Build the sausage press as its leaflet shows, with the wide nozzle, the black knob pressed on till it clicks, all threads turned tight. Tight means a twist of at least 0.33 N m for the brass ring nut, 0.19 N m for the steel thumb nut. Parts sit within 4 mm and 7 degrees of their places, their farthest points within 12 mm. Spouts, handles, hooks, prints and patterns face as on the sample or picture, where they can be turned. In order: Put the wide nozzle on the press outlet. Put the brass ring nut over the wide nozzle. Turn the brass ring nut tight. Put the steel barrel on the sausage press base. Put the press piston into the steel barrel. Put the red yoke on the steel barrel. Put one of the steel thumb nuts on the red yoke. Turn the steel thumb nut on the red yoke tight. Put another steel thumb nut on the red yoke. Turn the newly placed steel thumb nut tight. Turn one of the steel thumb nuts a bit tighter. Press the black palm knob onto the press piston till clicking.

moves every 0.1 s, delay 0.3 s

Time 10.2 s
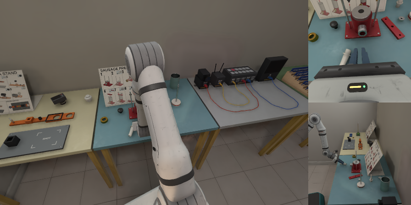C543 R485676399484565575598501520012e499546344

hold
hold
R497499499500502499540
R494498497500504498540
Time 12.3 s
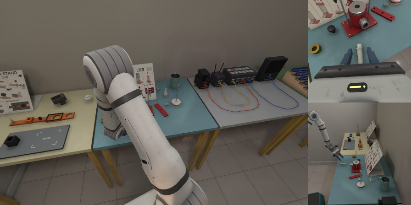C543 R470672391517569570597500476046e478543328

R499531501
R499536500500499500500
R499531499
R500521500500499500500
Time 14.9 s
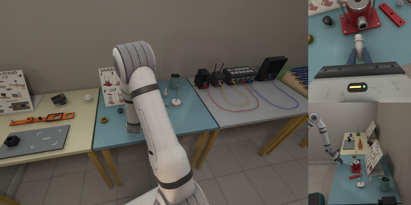C543 R484677397494576564600501508021e496542339

R507497503499496499500
hold
hold
hold
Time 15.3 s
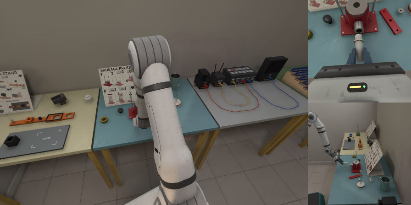C543 R488674399489578562598499518021e503540338

R499508506501500501500
R498516512
R498517515
R498510514
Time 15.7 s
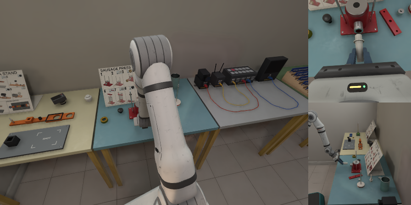C543 R489675400489578562598500519021e503541340

R499504508
hold
hold
hold
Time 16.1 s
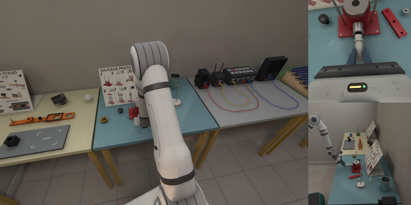C543 R488680405488578562598500519021e502546345

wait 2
R499499502
R499499505
R499500506
R499500506
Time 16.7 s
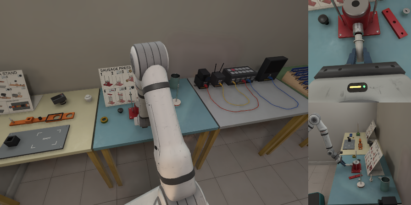C543 R488680405488578562598500519021e502546345

R500500500
hold
hold
hold
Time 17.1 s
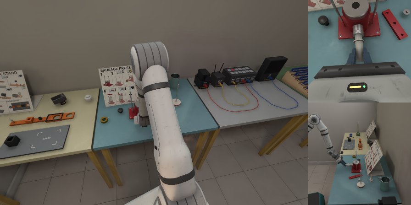C543 R487680407489578562598500518021e502546345

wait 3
R500500503
R499500505
R499500507
R500500500
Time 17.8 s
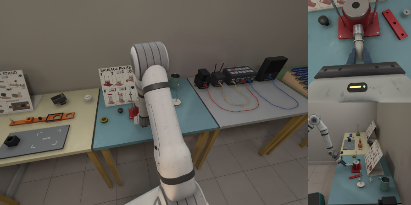C543 R488680407488578562598500519021e502546345

hold
hold
hold
hold
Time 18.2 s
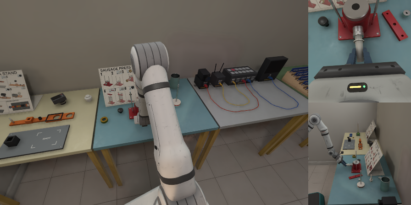C543 R488680406488578562598500519021e502546345

hold
R500500500
R499500502
R499500503
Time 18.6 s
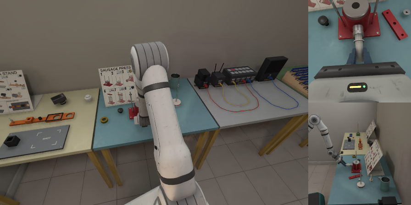C543 R488680407488578562598500519021e502546345

R499499503
R500500503
R500500503
R499500502
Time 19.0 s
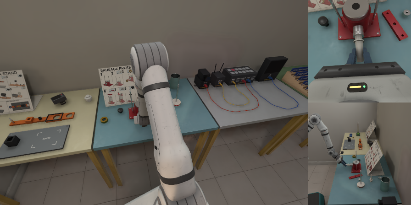C543 R487680408489578562598500518021e502546345

R499499502
R500500503
R499500504
R499500503
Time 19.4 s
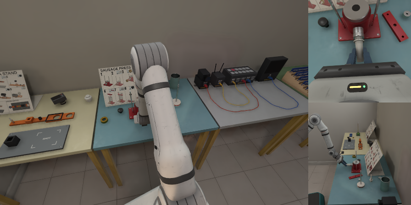C543 R487680409489578562598500518021e502547346

R499499502
R500500503
R500500503
R499500503
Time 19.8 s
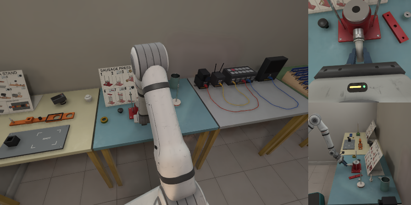C543 R487680410489578562598500518021e502547346

R499499503
R499499503
R499500504
hold
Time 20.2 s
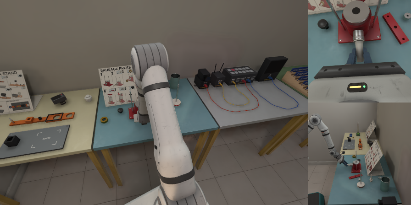C543 R487680411489578562598500518021e502547347

hold
hold
hold
hold
R498500503
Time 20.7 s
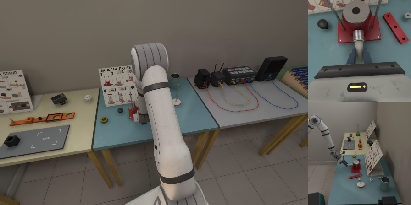C543 R487680411489578561598500518021e502547347

R499499503
R499499504
R500499504
hold
R500500504
hold
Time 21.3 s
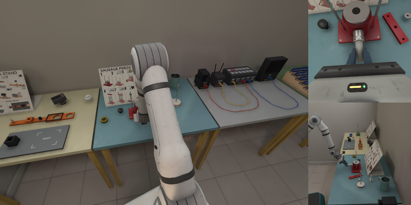C543 R487680411488578561598500519021e502547347

R499500504
R499500503501501501500
R499500504
hold
R500501504
R500502504
R499502504
R499503503
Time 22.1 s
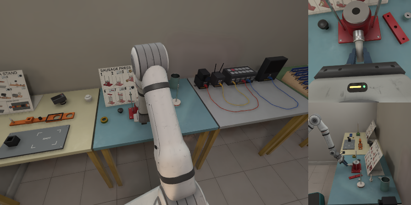C543 R487680411488578561598500518021e502547347

hold
R498503503
R497503503
hold
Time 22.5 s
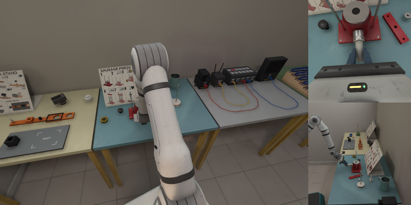C543 R486680411488578562598501518021e502548347

R497502503
R496501503
hold
R497500503
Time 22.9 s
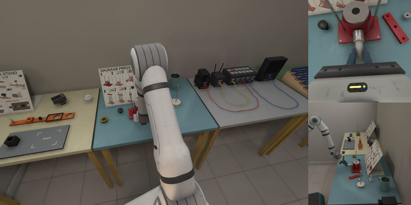C543 R486680411489577562599500517021e501548347

R497499503
hold
R498498504
R499498504
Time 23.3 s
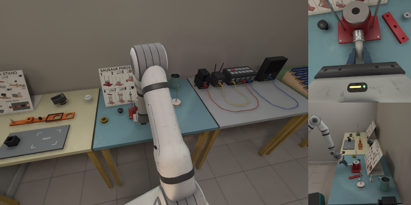C543 R486680411489578562599500517021e501547346

R500498504
R498498503
R498499504502500500500
hold
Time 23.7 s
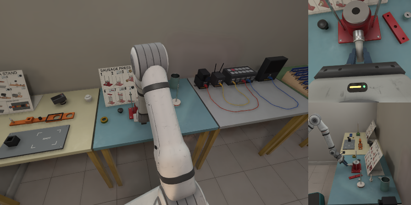C543 R487680411489579561598500518021e502547346

R498499504502500499500
R499499504
R500499504
R501499504
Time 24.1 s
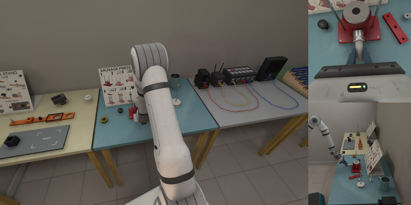C543 R486680411489578561598500518021e501547346

R502500504501500500500
R502501504
R503501505
R503502505
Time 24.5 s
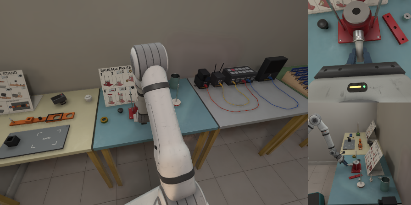C543 R487680411489578562598499519021e502547346

R503503504
R503504504
R502504504
R501503504
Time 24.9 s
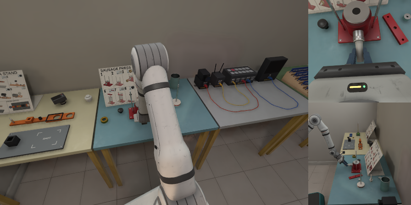C543 R487680412489578562598499519021e502547347

R500502504499502501500
R499501503
R498500503
R498499503
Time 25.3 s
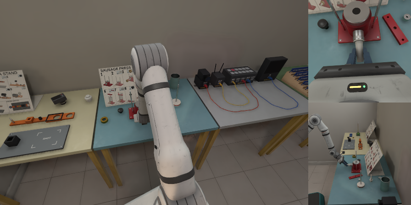C543 R487680411489577562598499519021e502547347

R498498503
R498498503501500500500
R499498504502500499500
hold
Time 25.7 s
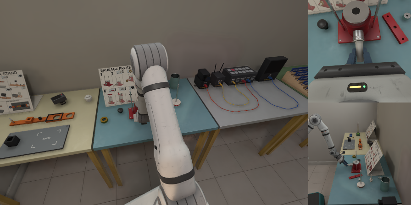C543 R487680411489578561598499518021e502547346

R497499503
R497499504502500500500
hold
R496499503
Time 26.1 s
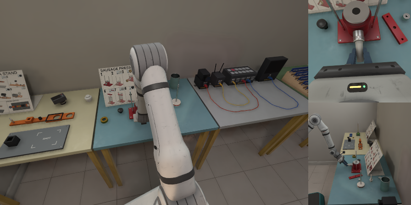C543 R487680411490578561598498518021e501547346

R495499503
R494498503
R494498503
R493498503
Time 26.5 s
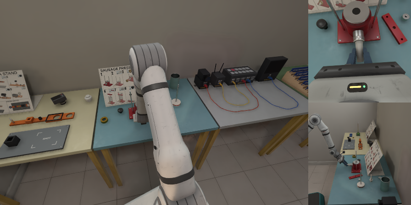C543 R486680411491578562598497517021e500547346

R496498503501499500500
R498498504500499500500
R500499503500499499500
R502499502501499498500
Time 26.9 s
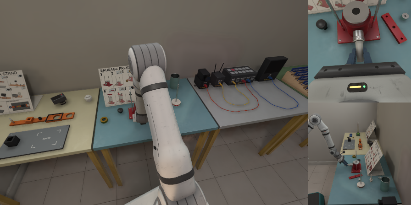C543 R486680411492578562599497516021e500547346

R503500501502500497500
R503500502
R502500503
R502500503500501501500
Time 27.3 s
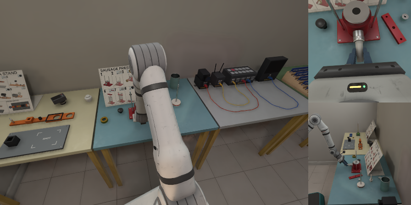C543 R487680411493579562598495518021e500547345

R501500503
R500499503500502501500
R500499504500502502500
hold
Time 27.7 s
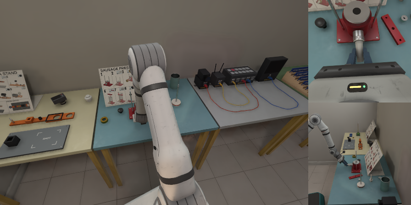C543 R487680411493578562598494518021e501547346

R499499505
R499499505501501500500
R500499504
hold
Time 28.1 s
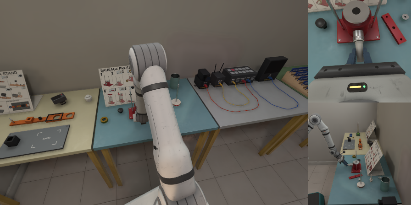C543 R487680411492579561598496518021e501547346

R499500504501500500500
hold
R502502504500499500500
hold
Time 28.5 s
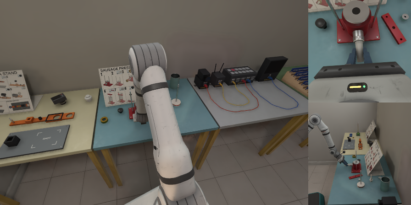C543 R487680411493579561598496517021e501547346

R501502504
R500503504
hold
hold
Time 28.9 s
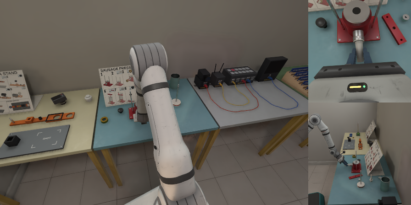C543 R487680412491579561598496519021e501547346

R500503503
R499502503
hold
R498501503
R498500503
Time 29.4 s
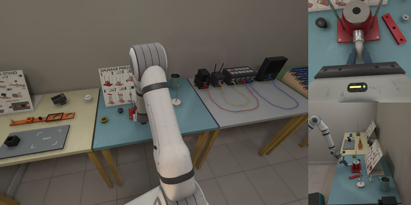C543 R487680411492579561598496519021e501547346

R498499503
hold
R497497503
R498498503
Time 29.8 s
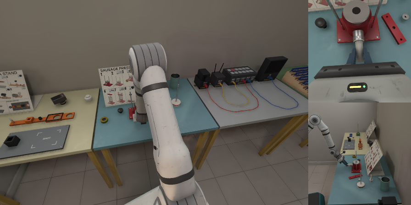C543 R487680411493579560598495518021e501547346

R499499504502499499500
hold
hold
hold
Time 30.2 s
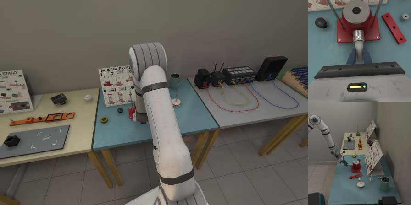C543 R487680411493579560598495518021e501547346

R500498504
R500496504
R500495504
R501494504
R501493504
